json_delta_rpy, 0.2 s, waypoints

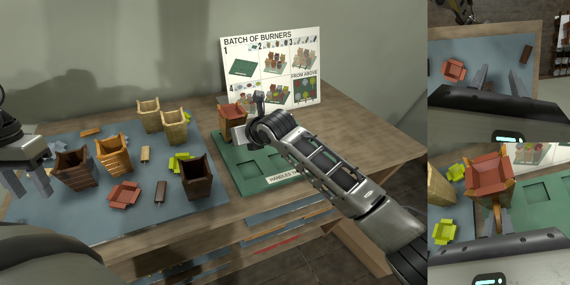R 540 163 932, 49 51 -71, 71 -70 -1, 13. L 139 466 982, -23 -11 -97, -47 88 1, 46. Base. Head 26 45. Camera 113 36 1338, 63 32 -71, 45 -90 0

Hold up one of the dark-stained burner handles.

{"right": {"position": {"x": 0.0, "y": 0.1, "z": 0.6}, "rotation": {"roll": 0.1, "pitch": -0.1, "yaw": 0.0}, "grip": 0.00}, "left": {"position": {"x": -42.3, "y": 40.2, "z": -27.8}, "rotation": {"roll": -1.0, "pitch": 0.9, "yaw": -3.3}}, "base": {"forward": 0.0, "left": 0.1, "turn_left": 0.0}}
